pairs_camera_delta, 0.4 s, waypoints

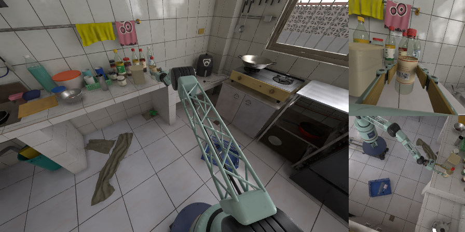R -224 -513 1315, -49 -54 69, 87 -34 35, 72. Base. Head -4 44. Camera 1450, 0 -72 -69

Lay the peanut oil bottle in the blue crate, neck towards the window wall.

position x=+0 y=+0 z=+1 rotation rx=-0.3 ry=+0.0 rz=-0.1 grip=+28 | base forward=+0 left=+0 turn_left=+0.0
